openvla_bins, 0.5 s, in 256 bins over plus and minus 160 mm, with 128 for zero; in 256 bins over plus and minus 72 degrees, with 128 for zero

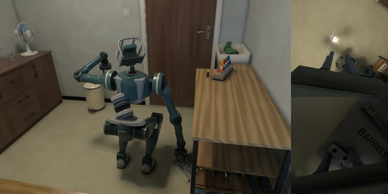R 331 600 2011, 4 89 46, 99 4 -16, 53. L -383 -215 2112, 5 85 53, 100 -7 3, 36. Base. Camera 1486, -5 -89 -45

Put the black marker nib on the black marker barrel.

125 131 124 128 137 132 1 128 128 128 128 128 128 84 128 128 128
